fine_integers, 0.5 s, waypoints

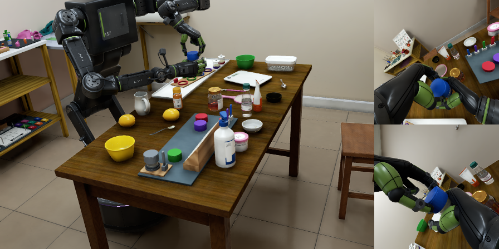R 425 203 963, -26 96 0, 96 26 0, 40, tips 15 18 124, 21 72 125, 4 73 125, -12 75 122, -28 70 109. L 439 158 1010, -1 0 -100, -86 -50 1, 45, tips 15 -16 124, 24 -75 125, 6 -75 125, -10 -43 56, -22 -41 51. Base. Camera 1586 -1137 1514, -61 65 -45, 75 65 -9
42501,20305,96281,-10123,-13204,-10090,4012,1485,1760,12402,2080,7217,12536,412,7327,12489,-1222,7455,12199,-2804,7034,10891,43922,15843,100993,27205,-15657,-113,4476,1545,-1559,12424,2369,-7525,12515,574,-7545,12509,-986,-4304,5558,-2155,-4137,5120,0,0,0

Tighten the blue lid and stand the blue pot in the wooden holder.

42474,20380,96248,-10134,-13199,-10088,2466,1490,2517,12406,2078,6240,12539,415,6546,12490,-1221,6273,12199,-2785,6223,10893,43997,15886,101066,27152,-15780,-108,2967,1819,-5040,11448,2161,-5683,12145,576,-5791,11975,-1010,-4248,5578,-2083,-4044,5142,22,-81,-1
